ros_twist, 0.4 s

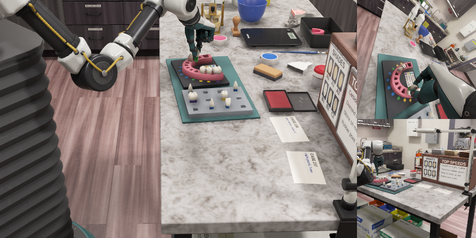R 549 -329 114, 5 -5 -100, 98 18 4, 4, tips 15 32 124, 16 57 125, 7 45 63, -10 42 56, -22 41 51. Base. Camera -489 -1150 706, 64 55 -54, 66 -75 1

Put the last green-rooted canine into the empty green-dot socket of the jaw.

twist: {linear: {x: 0.000, y: 0.001, z: -0.008}, angular: {x: -0.01, y: 0.02, z: -0.02}}
gripper: {position: 0.000}
thumb: {thumb_x: 0.000, thumb_y: 0.000, thumb_z: 0.000}
index: {index_x: 0.000, index_y: 0.000, index_z: 0.000}
middle: {middle_x: 0.000, middle_y: 0.000, middle_z: 0.000}
ring: {ring_x: 0.000, ring_y: 0.000, ring_z: 0.000}
little: {little_x: 0.000, little_y: 0.000, little_z: 0.000}
cmd_vel: {linear: {x: 0.000, y: 0.000}, angular: {z: 0.000}}
